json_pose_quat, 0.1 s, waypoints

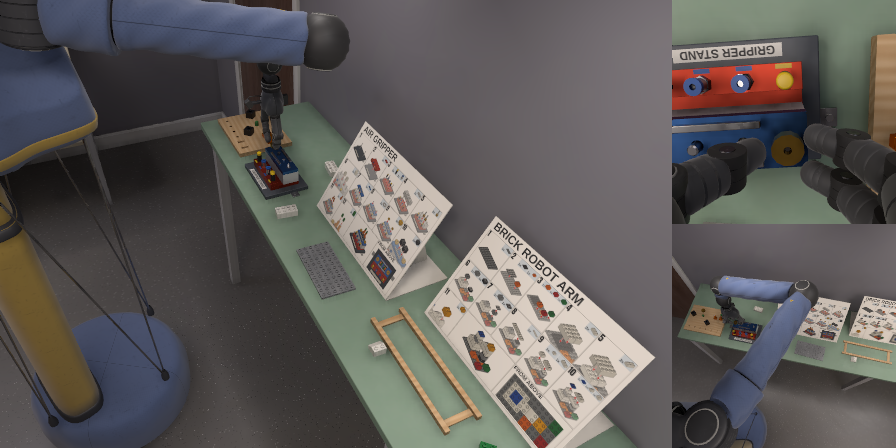R 679 -182 109, 0 -1 -100, 41 91 0, 27, tips 0 -25 177, 15 24 178, -15 24 178. Base. Camera -207 -1364 1004, 54 54 -65, 73 -69 4
{"arm": {"position": [0.679, -0.182, 0.109], "rotation": [0.002, 0.210, 0.978, -0.003], "gripper": 0.027, "thumb": [0.000, -0.025, 0.177], "index": [0.015, 0.024, 0.178], "middle": [-0.015, 0.024, 0.178]}, "base": [0.000, 0.000, 0.000]}

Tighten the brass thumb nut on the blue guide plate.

{"arm": {"position": [0.681, -0.182, 0.109], "rotation": [0.002, -0.088, 0.996, -0.003], "middle": [-0.015, 0.025, 0.178]}}
